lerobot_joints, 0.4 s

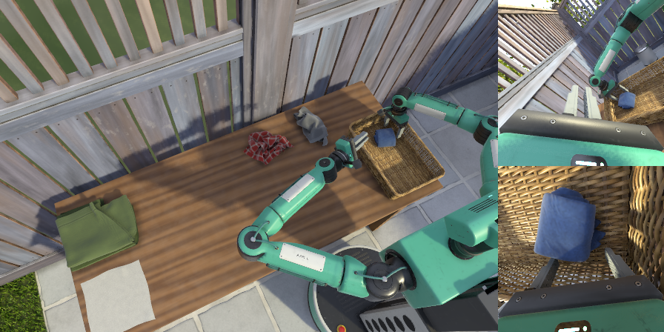R joints 77 46 -92 73 92 -90 -63, 634 -370 841, -26 0 -97, 97 0 -26, 84. L joints 91 50 -90 124 -153 0 -173, 529 -4 1200, 29 -96 0, -52 -15 -84, 11. Torso joints 638. Base. Camera 119 675 2326, 39 -19 -90, -43 -90 1
{"right_j1.pos": 77.3, "right_j2.pos": 45.6, "right_j3.pos": -92.3, "right_j4.pos": 72.8, "right_j5.pos": 91.9, "right_j6.pos": -89.7, "right_j7.pos": -63.1, "right_grip.pos": 77, "left_j1.pos": 90.6, "left_j2.pos": 50.4, "left_j3.pos": -90.0, "left_j4.pos": 124.0, "left_j5.pos": -153.4, "left_j6.pos": 0.3, "left_j7.pos": -173.4, "left_grip.pos": 10, "t1.pos": 637.8, "forward.pos": 0.0, "left.pos": 0.0, "turn_left.pos": 0.0}

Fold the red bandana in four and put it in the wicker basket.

{"right_j1.pos": 80.4, "right_j2.pos": 48.7, "right_j3.pos": -92.4, "right_j4.pos": 77.5, "right_j5.pos": 91.6, "right_j6.pos": -88.9, "right_j7.pos": -61.5, "right_grip.pos": 77, "left_j1.pos": 90.7, "left_j2.pos": 50.4, "left_j3.pos": -90.0, "left_j4.pos": 124.0, "left_j5.pos": -153.4, "left_j6.pos": 0.3, "left_j7.pos": -173.4, "left_grip.pos": 10, "t1.pos": 637.5, "forward.pos": 0.0, "left.pos": 0.0, "turn_left.pos": 0.0}
